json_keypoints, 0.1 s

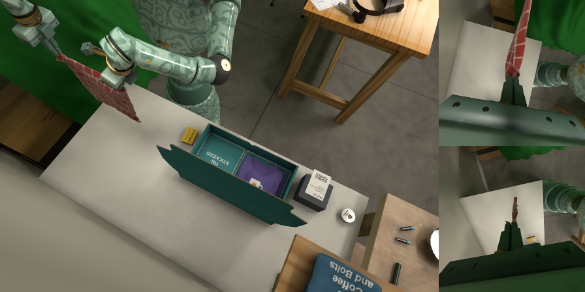R 497 -147 1222, 0 0 -100, -100 -2 0, 2. L 498 107 1213, -1 -40 -92, -100 0 1, 2. Base. Camera 792 599 1864, -36 -17 -92, -46 89 2
{"right": {"points": [496.3, -146.9, 1341.9, 507.5, -146.8, 1221.9, 485.5, -147.1, 1221.9]}, "left": {"points": [498.9, 155.7, 1322.4, 487.3, 107.4, 1212.6, 509.0, 107.4, 1212.5]}, "base": [0.0, 0.0, 0.000]}

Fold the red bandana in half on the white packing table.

{"right": {"points": [497.2, -146.1, 1339.5, 508.0, -146.5, 1219.5, 486.3, -146.4, 1219.5]}, "left": {"points": [501.5, 154.9, 1329.3, 490.7, 109.6, 1218.2, 510.7, 109.6, 1218.1]}}
